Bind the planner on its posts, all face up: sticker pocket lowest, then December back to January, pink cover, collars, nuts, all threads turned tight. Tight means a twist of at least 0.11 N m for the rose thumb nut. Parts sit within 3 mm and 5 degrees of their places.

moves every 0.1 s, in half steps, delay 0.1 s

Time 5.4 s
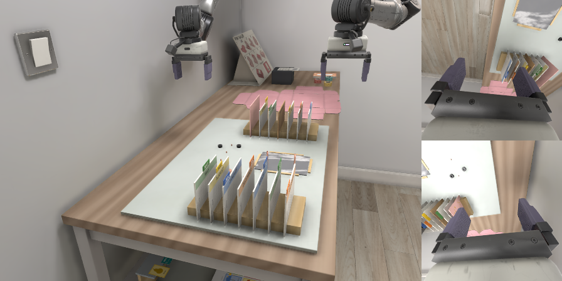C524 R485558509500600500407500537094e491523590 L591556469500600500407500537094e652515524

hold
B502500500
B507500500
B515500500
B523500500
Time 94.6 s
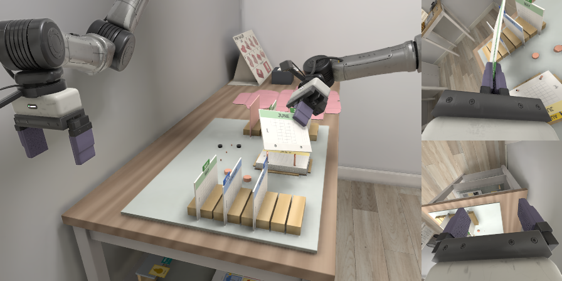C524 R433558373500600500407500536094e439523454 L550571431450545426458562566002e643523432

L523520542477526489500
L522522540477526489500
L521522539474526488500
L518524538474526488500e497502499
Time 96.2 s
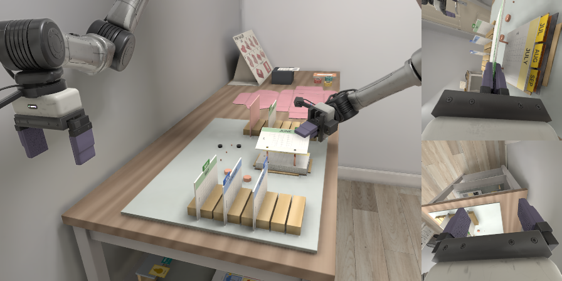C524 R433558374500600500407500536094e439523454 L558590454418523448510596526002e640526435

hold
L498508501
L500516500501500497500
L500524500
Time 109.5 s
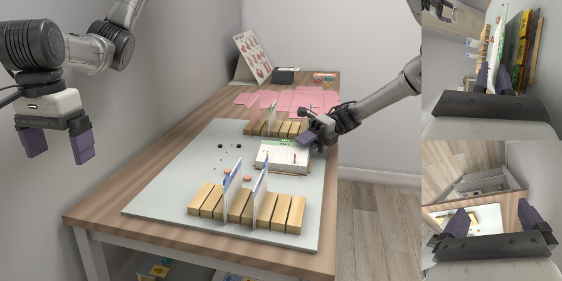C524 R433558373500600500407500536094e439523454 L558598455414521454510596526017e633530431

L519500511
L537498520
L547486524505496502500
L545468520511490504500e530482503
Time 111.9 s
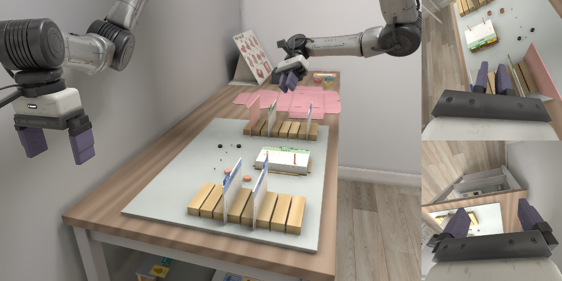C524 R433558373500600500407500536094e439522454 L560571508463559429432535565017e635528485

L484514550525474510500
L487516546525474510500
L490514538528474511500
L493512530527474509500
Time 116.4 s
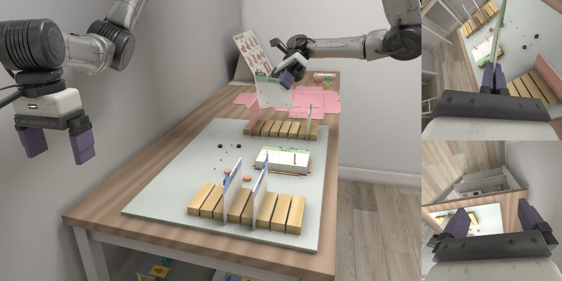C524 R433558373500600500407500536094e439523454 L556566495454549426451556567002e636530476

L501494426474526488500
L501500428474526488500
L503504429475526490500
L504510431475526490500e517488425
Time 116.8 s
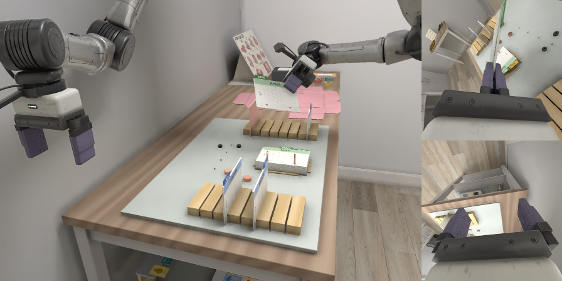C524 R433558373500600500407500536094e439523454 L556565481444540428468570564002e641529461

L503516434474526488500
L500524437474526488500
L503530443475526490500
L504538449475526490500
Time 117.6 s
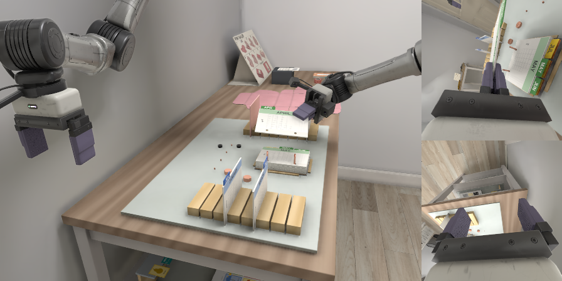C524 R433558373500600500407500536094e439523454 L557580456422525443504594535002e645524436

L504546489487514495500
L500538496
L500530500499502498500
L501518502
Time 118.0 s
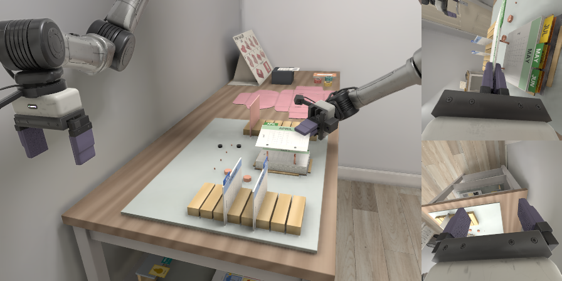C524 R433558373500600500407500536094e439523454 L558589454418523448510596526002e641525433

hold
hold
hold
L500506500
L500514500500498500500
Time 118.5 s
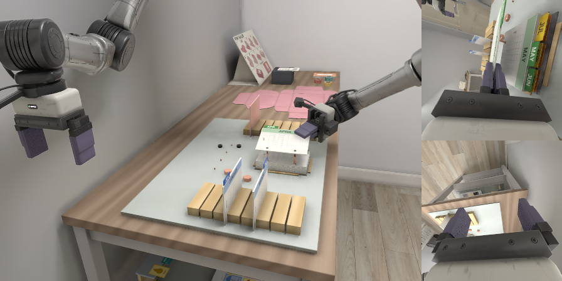C524 R433558373500600500407500536094e439523454 L558591454418523448511596527002e640526434

L497520499
L498522501
L502524499
L502524499
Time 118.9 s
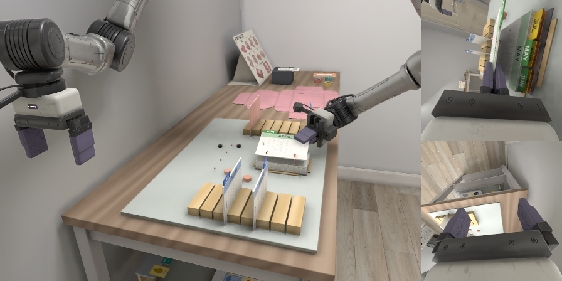C524 R433558373500600500407500536094e439523454 L558595454418523448510596527002e638528435

hold
L499504498
hold
hold
L500500500498500501515
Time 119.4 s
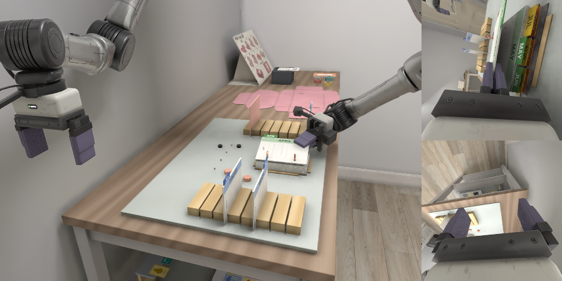C524 R433558373500600500407500536094e439523454 L558598453418523448510596527002e636529436

hold
hold
hold
hold
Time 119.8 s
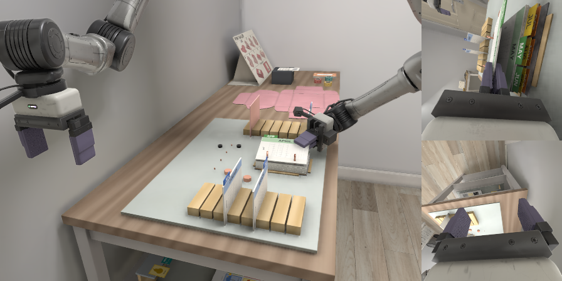C524 R433558373500600500407500536094e439523454 L558598453418523448510596526008e636529436

hold
L504500503
L517500512
L535500521502500499500
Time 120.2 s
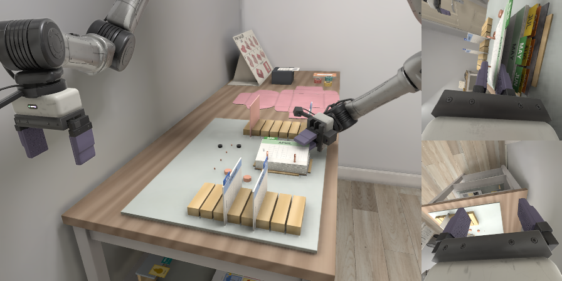C524 R433558373500600500407500536094e439523454 L558598454418523448510596526017e636529436

L544498525504496500500
L544492521508492503500
L529486506515484508500
L513482485521476512500
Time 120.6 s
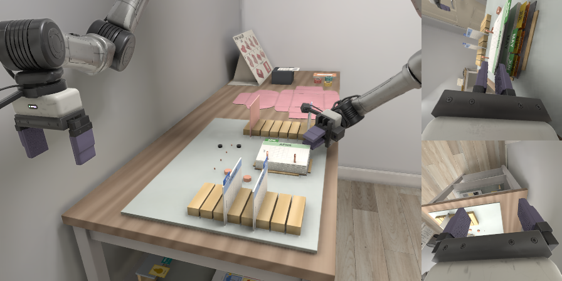C524 R433558373500600500407500536094e439523454 L567597458419524446509595530017e640527439

L498480474525474510500e508492494
L492478470525474510500
L485478465524474513500
L482478462524474513500
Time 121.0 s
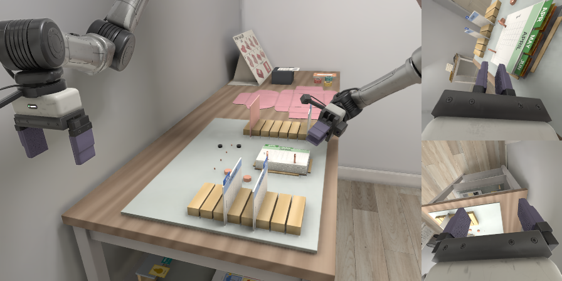C524 R433558373500600500407500536094e439522454 L567593454428529436494589546017e643525439

L473478458526474512500
L469478455525474510500
L464478453525474510500
L461478452526474512500e488504484
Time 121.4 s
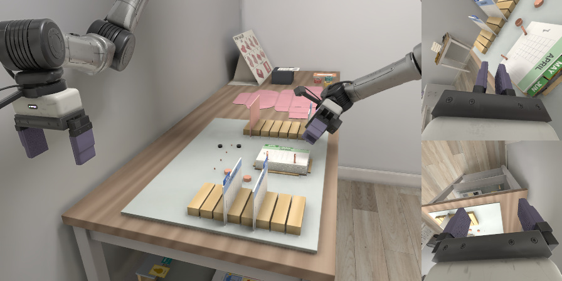C524 R433558373500600500407500536094e439522454 L563588446438535430478578558017e644524437

L457478450524474513500e482508482
L455480449523474511500
L453480450525474510500
L454482451526474512500
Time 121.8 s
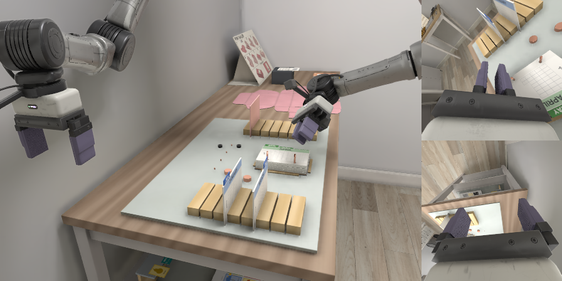C524 R433558373500600500407500536094e439523454 L553583434450545426458562566017e640526434

L454482451524474513500
L452484452523474511500e465516484
L453486454525474510500e462516481
L456486455526474512500e463516485
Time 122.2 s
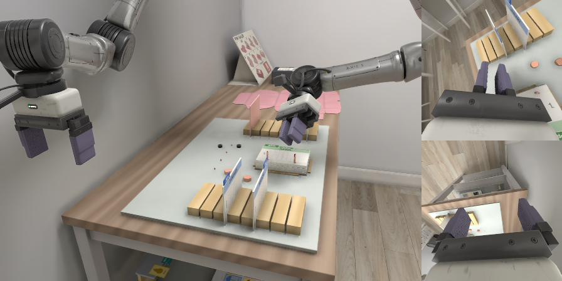C524 R433558374500600500407500536094e439523454 L542579423461555427440545566017e634529431

L460488459526474512500
L462490463525474510500
L464492467523474511500
L468494471523474511500
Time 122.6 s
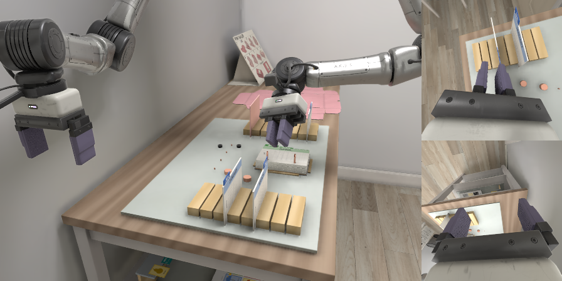C524 R433558373500600500407500536094e439523454 L534577415469565431426528561017e626533429

L476498478526474512500
L480500483526476512500
L486500489520478510500e481506498
L493500495517482507500
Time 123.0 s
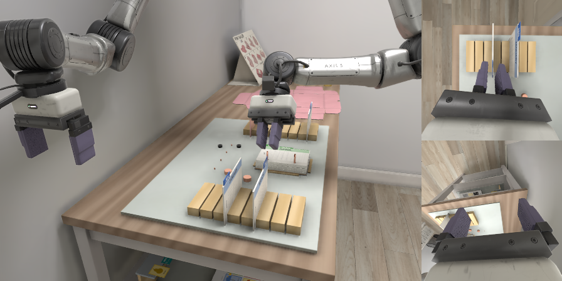C524 R433558373500600500407500536094e439523454 L527576409476577440412509547017e619535429

L496502497513486505500
L497502499509490505500
hold
hold
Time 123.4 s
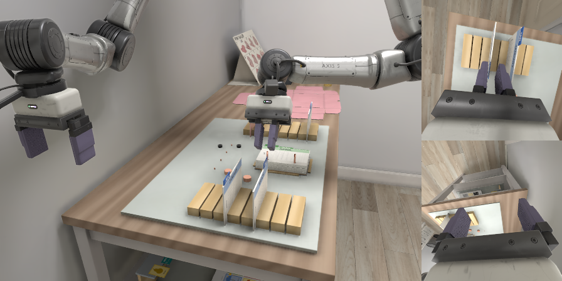C524 R433558373500600500407500536094e439523454 L526576408479582446407501537017e617536430

L500520500
L500542500
L501560502
L500566500
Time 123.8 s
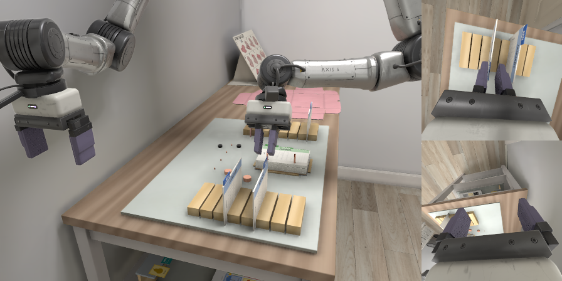C524 R433558373500600500407500536094e439523454 L526581408479582446407500536017e617537431

L500556500e493504504
L501536502
L502516499
hold
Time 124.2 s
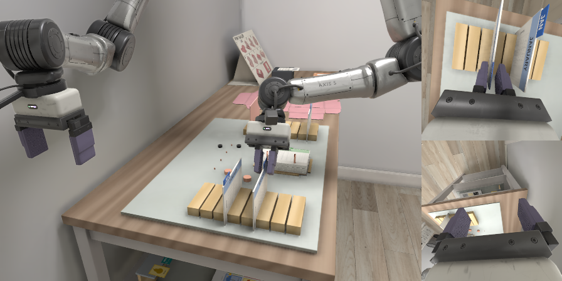C524 R433558373500600500407500536094e439523454 L526592408479581446407500536017e615538432

hold
L500500500500500500482
hold
hold
hold
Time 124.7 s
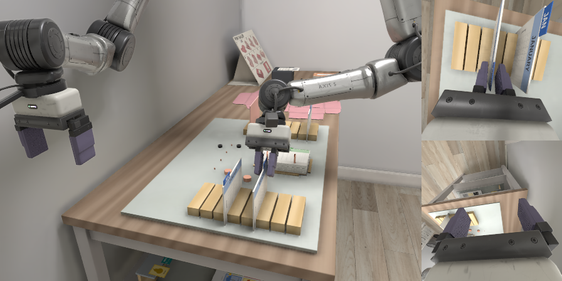C524 R433558373500600500407500536094e439523454 L526593408479582446407500536017e615538432

hold
hold
hold
hold
L500480500
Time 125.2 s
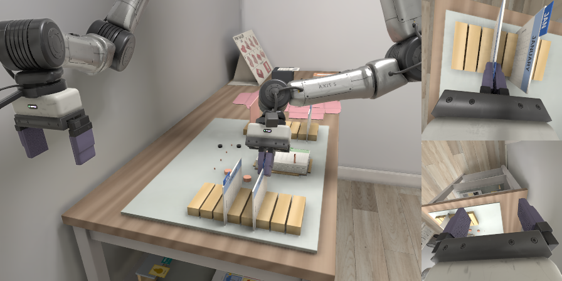C524 R433558373500600500407500536094e439523454 L526593408479582446407500536002e615538432

L500458500500502500500
L503454505492508497500
L505460511483516493500
L509474518479522488500
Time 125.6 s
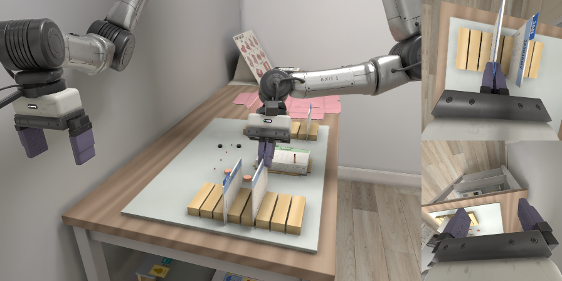C524 R433558373500600500407500536094e439523454 L526586408478580445408502539002e617537432

L513486518476526487500e518490491
L520492522475526490500e523488493
L522494527475526490500e526488498
L526496530474526488500e528490502
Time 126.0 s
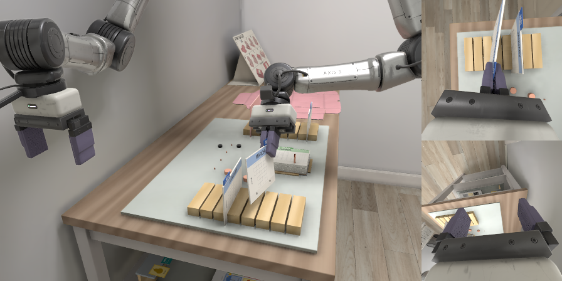C524 R433558373500600500407500536094e439523454 L529582412473572436417517553002e621535431

L527494532474526488500e530488503
L533494535474526488500e533486504
L534496537475526490500
L535498539475526490500
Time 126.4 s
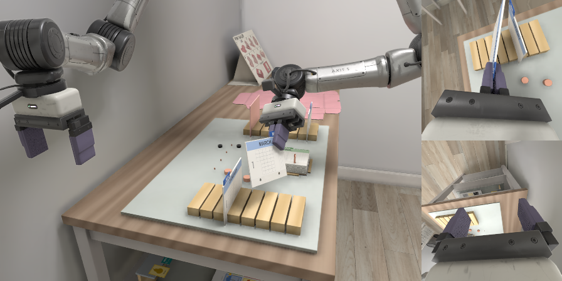C524 R433558373500600500407500536094e439522454 L535581419466561428431536563002e628532431

L535498539476526487500
L535498539476526487500
L536498538474526488500
L535500541475526490500e525484501
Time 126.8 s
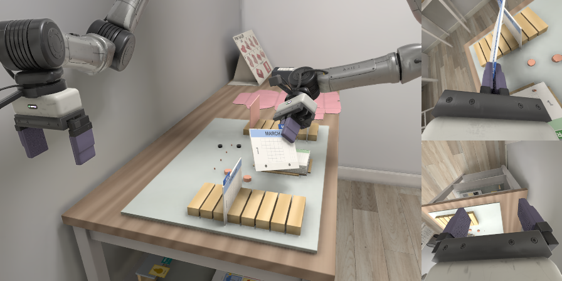C524 R433558373500600500407500536094e439523454 L543580428456550426449553567002e635529433

L535500541475526490500e521486498
L532502538474526488500
L530504539474526488500
L527504538475526490500
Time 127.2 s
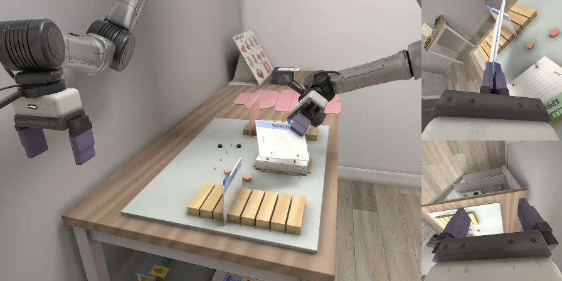C524 R433558373500600500407500536094e439523454 L551580437445540427467570563002e640526433

L527506536477526489500
L522508536476526487500
L519510533474526488500
L513510531475526490500
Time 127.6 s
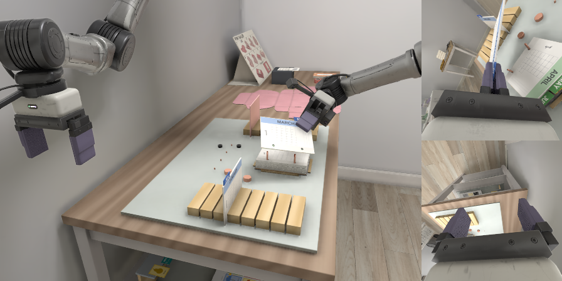C524 R433558373500600500407500536094e439523454 L557581445433532433486583553002e643524434

L510510529475526490500
L503512525476526487500
L499516521477524489500e490504489
L496518515480520492500
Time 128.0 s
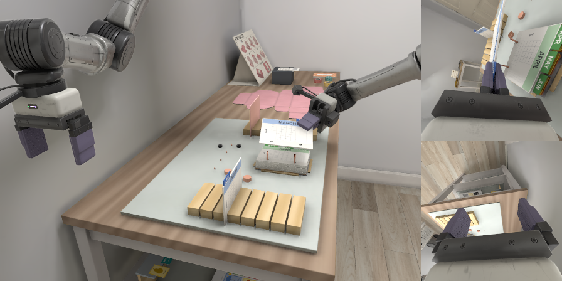C524 R433558373500600500407500536094e439523454 L559584452423526442502593537002e643524434

L495518509487514495500
L496522506494508496500
L498526501
L500518500
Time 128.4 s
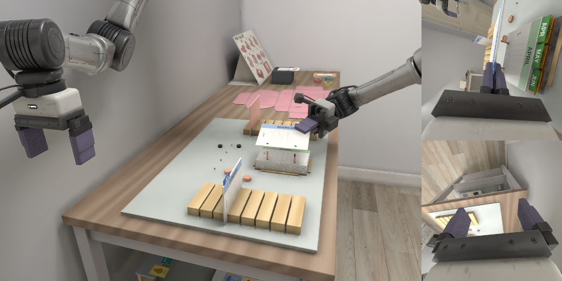C524 R433558373500600500407500536094e439523454 L558588454418523448510596526002e641525433

L500506500
hold
hold
L500506500
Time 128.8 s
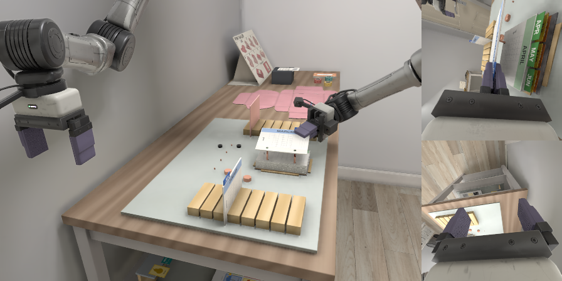C524 R433558373500600500407500536094e439523454 L558590454418523448510596526002e640526434

L502514499
L502520499
L500520500
L500522500
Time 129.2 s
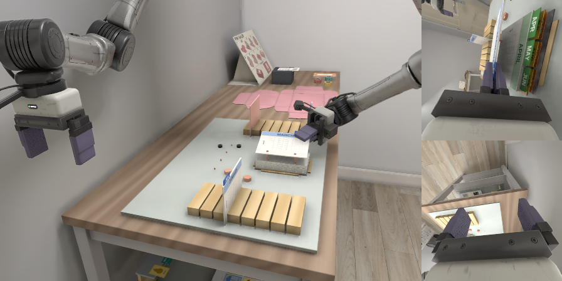C524 R433558373500600500407500536094e439523454 L558594454418523448510596526002e638527434

L500520500
L500512500
hold
hold
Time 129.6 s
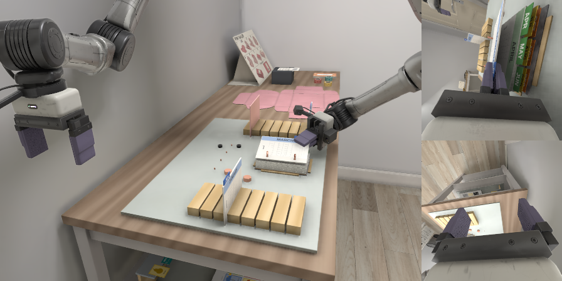C524 R433558373500600500407500536094e439523454 L558597454418523448510596526002e636529435

hold
L499500498500500500515
hold
L500500500
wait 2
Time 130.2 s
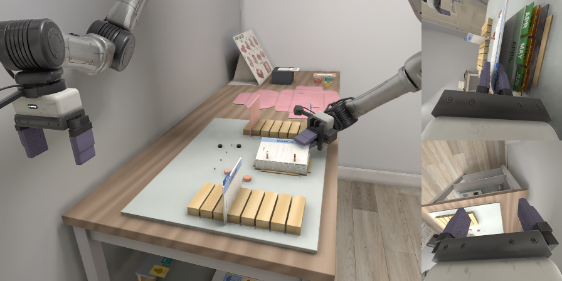C524 R433558373500600500407500536094e439523454 L558597454418523448510596526015e636529435

hold
L510500506
L527500518
L543498528502498499500
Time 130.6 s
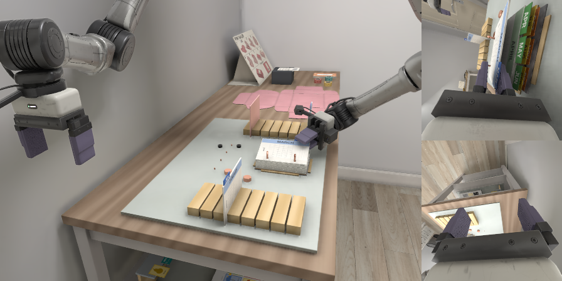C524 R433558373500600500407500536094e439523454 L560597455418523448510596526017e637529436

L553494534
L546482531508492503500
L530462521518482509500e524484508
L514448515523476511500
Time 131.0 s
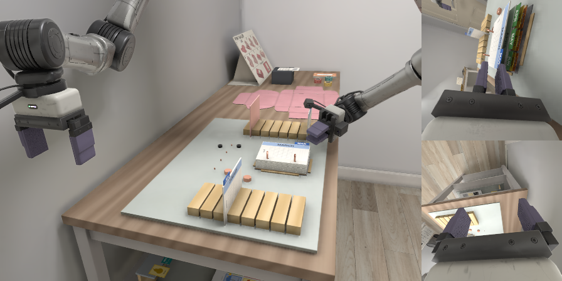C524 R433558374500600500407500536094e439523454 L570594461420525445508595532017e642526439

L510448520524474513500
L513454527526472512500
L513460531526472512500
L512464534524474513500
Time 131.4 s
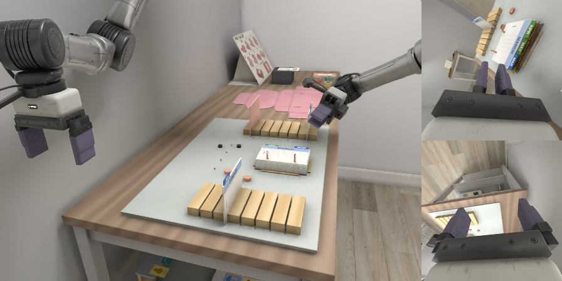C524 R433558374500600500407500536094e439523454 L573583466430530435491587549017e647523443

L512470539523474511500
L513474545526474512500
L514478547526474512500
L514482547525472510500e497504539
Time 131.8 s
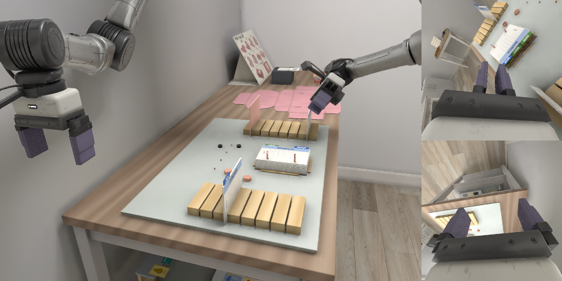C524 R433558374500600500407500536094e439523454 L576577475441538429473574562017e649523450

L511484550524472513500e495506540
L511488555524474513500e497504544
L513492554525474510500e497502544
L512496552525474510500
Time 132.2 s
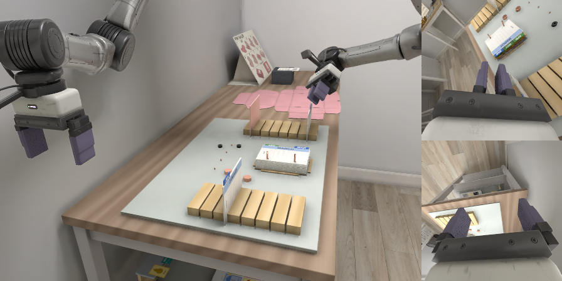C524 R433558374500600500407500536094e439523454 L579574486452547426454559567017e649523460

L512498552526474512500
L512500552526474512500
L511500550526474512500
L509504547526474512500
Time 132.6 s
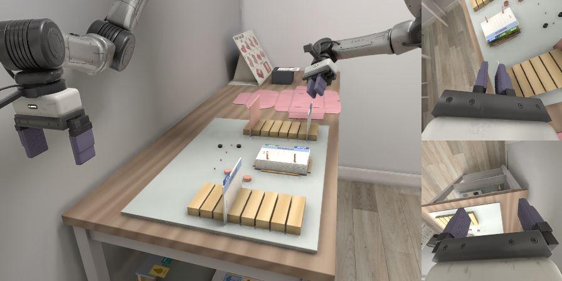C524 R433558373500600500407500536094e439523454 L581573496461557427439543566017e648523469

L509506545525474510500e505484547
L509506540525474510500e506482544
L510506538526472512500
L506508530526474512500
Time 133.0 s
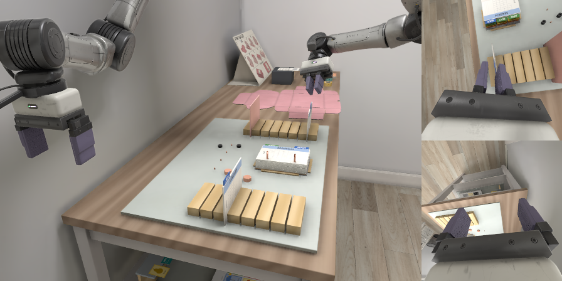C524 R433558374500600500407500536094e439522454 L584574507471569433421523557017e649520478

L505508529526474512500
L506506522523476511500
L503506514520478508500
L502506508517484507500
